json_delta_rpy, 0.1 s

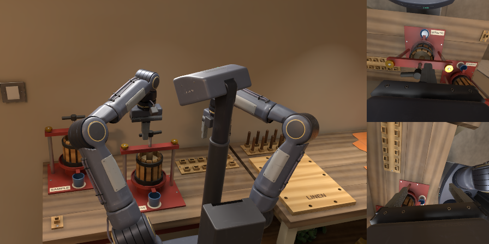R 330 -155 262, 0 0 -100, -96 -29 0, 110. L 409 90 270, 0 0 -100, 1 100 0, 0. Base. Camera -809 387 988, 83 -30 -46, -30 -95 7

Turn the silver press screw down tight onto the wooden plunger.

{"right": {"position": {"x": 0.3, "y": 0.1, "z": -0.1}}, "left": {"position": {"x": 13.7, "y": -2.5, "z": -0.9}}}
